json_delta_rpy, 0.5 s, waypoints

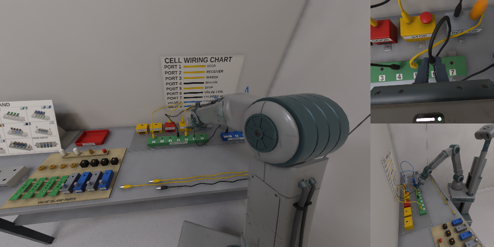R 577 262 110, 56 20 -81, 34 -94 0, 13. Base. Head 14 37. Camera 8 172 579, 77 20 -61, 25 -97 0

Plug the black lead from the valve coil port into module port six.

{"arm": {"position": {"x": 1.7, "y": 0.4, "z": -25.1}, "rotation": {"roll": 0.1, "pitch": 0.0, "yaw": -0.1}, "grip": 0.00}, "base": {"forward": -0.1, "left": 0.0, "turn_left": 0.0}, "head": {"pan": 0.0, "tilt": 0.1}}
